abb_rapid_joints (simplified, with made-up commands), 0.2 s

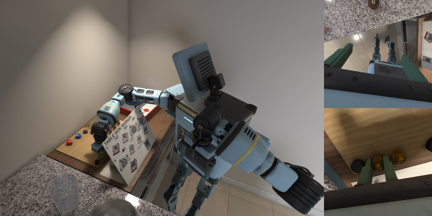R joints 95 63 -105 94 -94 70 100, 454 -403 913, 0 1 -100, -92 -39 -1, 24. L joints 134 41 -84 112 125 -105 78, 326 166 1286, 0 0 -100, 0 -100 0, 110. Torso joints 506. Base. Camera 762 402 1825, -59 -60 -54, -76 65 10
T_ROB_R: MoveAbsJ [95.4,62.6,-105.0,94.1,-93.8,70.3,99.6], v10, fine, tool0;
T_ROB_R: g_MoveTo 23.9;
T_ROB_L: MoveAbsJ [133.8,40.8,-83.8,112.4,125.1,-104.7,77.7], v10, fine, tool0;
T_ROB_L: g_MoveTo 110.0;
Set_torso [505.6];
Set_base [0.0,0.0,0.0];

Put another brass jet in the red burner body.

T_ROB_R: MoveAbsJ [99.9,65.3,-105.3,97.3,-92.1,74.0,95.9], v200, fine, tool0;
T_ROB_R: g_MoveTo 15.9;
T_ROB_L: MoveAbsJ [133.6,40.8,-83.8,112.5,125.0,-104.6,77.7], v10, fine, tool0;
Set_torso [506.4];
Set_base [0.2,0.1,0.0];
